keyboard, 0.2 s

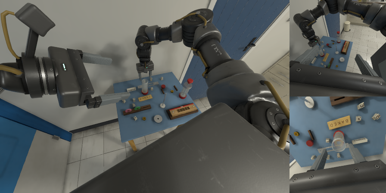R 4 493 549, 2 100 2, -96 3 -28, 64. L -80 176 196, 68 50 54, 48 25 -84, 110. Camera 674, 0 80 60, 100 0 0

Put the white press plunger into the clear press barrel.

R> d16 r13 s18 q19 l3
